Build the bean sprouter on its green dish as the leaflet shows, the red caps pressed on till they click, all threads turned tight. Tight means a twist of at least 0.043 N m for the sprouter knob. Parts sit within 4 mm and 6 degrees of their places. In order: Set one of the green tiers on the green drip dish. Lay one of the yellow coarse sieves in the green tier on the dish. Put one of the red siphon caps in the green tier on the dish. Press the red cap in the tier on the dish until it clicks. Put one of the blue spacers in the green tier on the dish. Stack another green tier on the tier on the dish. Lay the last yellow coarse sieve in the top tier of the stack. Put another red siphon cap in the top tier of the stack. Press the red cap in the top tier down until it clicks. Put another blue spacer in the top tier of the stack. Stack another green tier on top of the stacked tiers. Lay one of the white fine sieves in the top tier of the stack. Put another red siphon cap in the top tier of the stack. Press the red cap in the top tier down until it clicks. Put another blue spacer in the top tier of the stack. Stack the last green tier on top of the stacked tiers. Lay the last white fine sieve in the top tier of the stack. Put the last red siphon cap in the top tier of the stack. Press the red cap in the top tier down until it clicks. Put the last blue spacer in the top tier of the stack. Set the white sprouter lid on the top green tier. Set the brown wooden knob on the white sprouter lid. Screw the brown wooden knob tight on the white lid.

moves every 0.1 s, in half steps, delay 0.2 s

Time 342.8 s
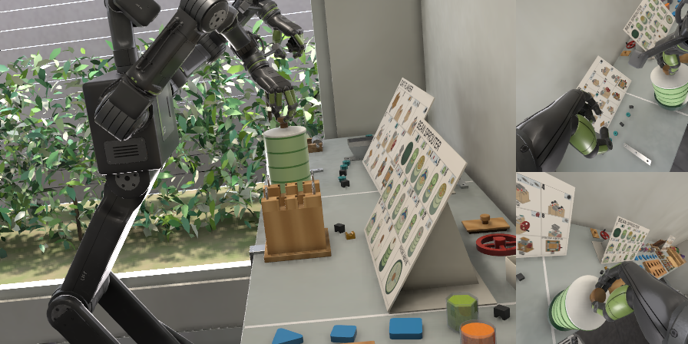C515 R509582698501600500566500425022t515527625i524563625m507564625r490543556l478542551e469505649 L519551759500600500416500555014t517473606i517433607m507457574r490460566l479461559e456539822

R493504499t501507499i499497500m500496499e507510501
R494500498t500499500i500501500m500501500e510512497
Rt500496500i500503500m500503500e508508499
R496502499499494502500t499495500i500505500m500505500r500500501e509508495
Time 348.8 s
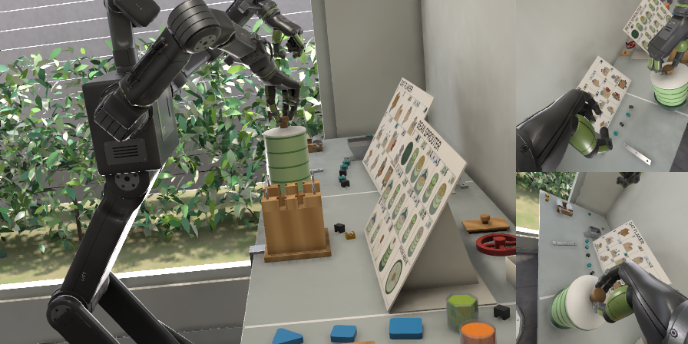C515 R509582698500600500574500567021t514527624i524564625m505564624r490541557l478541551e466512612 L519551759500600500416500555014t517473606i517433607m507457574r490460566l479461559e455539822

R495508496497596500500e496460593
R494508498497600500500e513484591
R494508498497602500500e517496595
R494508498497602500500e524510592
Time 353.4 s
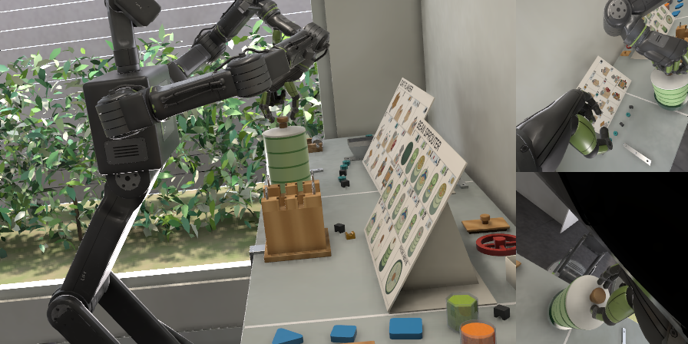C515 R508582699500600500400500509041t515519624i523575625m506575625r490540566l479539559e490545642 L519551759500600500416500555014t517473606i517433607m507457574r490460566l479461559e455539822

R499498494t500503500i500495500m500496500
Rt500503500i500495500m500496500
Rt500503500i500495500m500496500
Rt500503500i500494500m500496500
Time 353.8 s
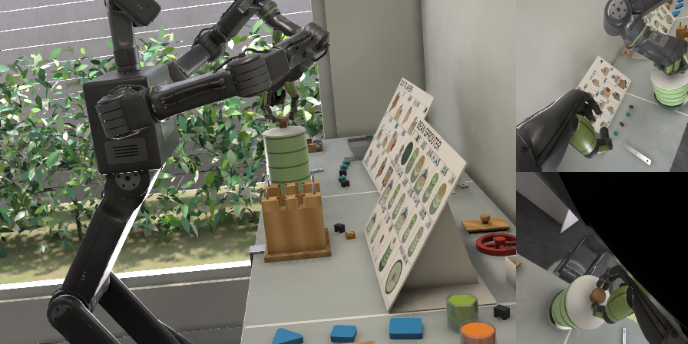C515 R508582698500600500400500509031t515523624i523569626m506570625r490540566l479539559e490545642 L519551759500600500416500555014t517473606i517433607m507457574r490460566l479461559e455539822

Rt500499500i500500499m500496500
R498498499500502500500t500504499i500497499m500499499
R498500499500520500500t501517496i499492498m500494498r500501498l500500498e499494489
R497502498500546500500t502523493i499489497m500492496r500500497
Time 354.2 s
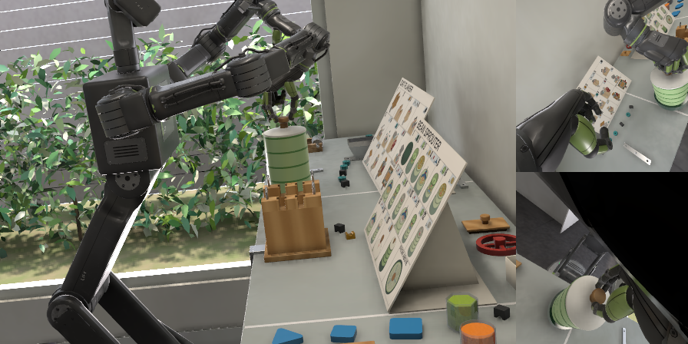C515 R508582698500600500400500509026t515524624i524565626m506566625r490540566l479539559e490545642 L519551759500600500416500555014t517473606i517433607m507457574r490460566l479461559e455539822

R497502498501572498500t502521494m500491497r500500497l501500497
R497502498500590500500t503523493i498488496m500489496r500500497e485500418
R497502498500600500500t503525492i497486496m500488496r500500497l501500497
R497502498500602500500t504528490i497485495m499487495r500500497e469486410
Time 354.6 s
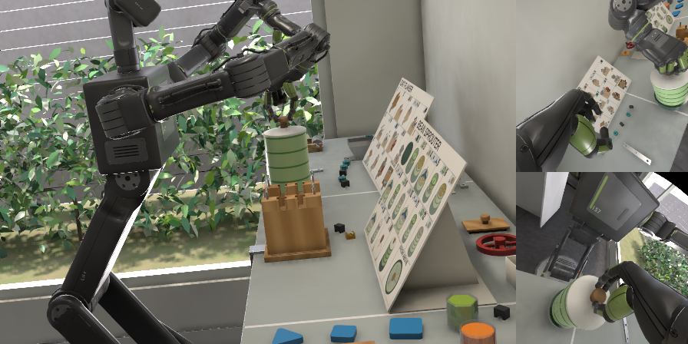C515 R509583699500600500409500541022t515527624i524564625m506565625r490540564l479539557e489545633 L519551760500600500416500555014t517473606i517433607m507457574r490460566l479461559e455539822

R498502496500602500500t504530489m499486495r500500497l500500498
R500502497500602500500r500500497l500500498e458462430
R498504499500598500500i498484494m500486494
R497504498500596500500
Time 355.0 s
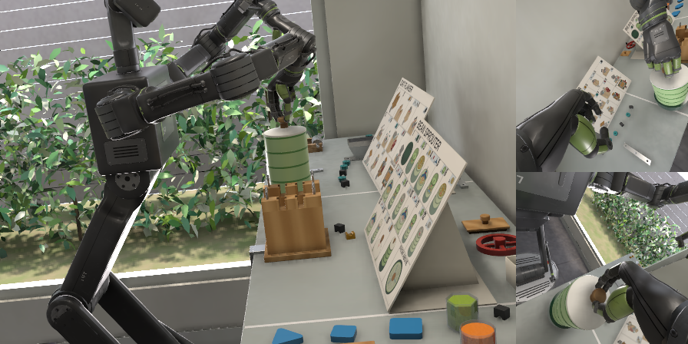C515 R509583699500600499462501592022t515527624i524563625m506565625r491540560l479539554e482541614 L519550759500600500416500555014t517473606i517433607m507457574r490460566l479461559e455539822

R497504498500588500500r499501499l500501499e456422488
R497504498500580500500e455402513
R497504498498576499500
R498506496498576499500r500501499l500501499
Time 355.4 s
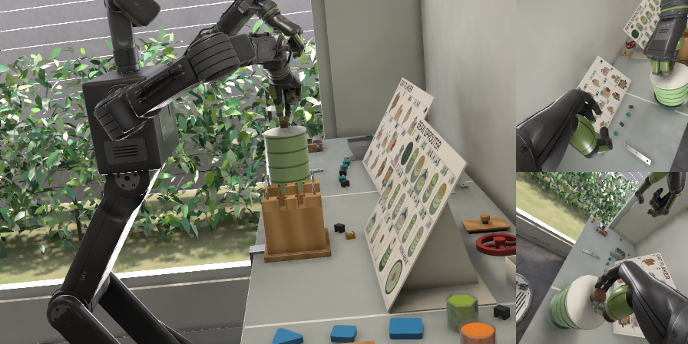C515 R509582699500600500531500595021t515527624i525563625m506565625r491540558l479539553e473527606 L519551759500600500416500555014t517473606i517433607m507457574r490460566l479461559e455539823

R498506496500576500500e462418565
R495506496499580502500
R495506496497588500500r500501499l500501499
R496506495497594500500e506474581
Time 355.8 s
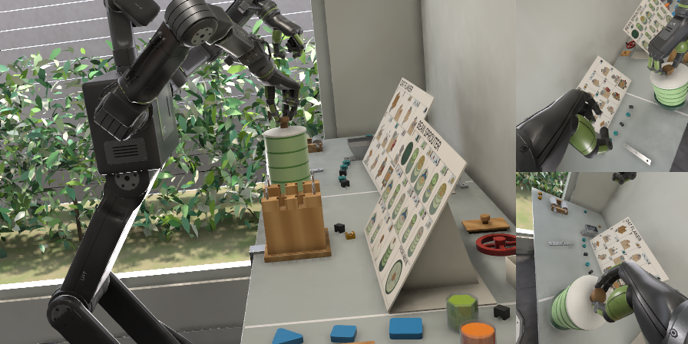C515 R509582699500600501578500563021t515527624i525563625m506565625r490541557l479541551e464507616 L519551759500600500416500555014t517473606i517433607m507457574r490460566l479461559e455539822

R496506495497600500500e532506570
R496506495497602500500t504530489r499501499
R495506496497602500500
R494506498497596500500e523516584
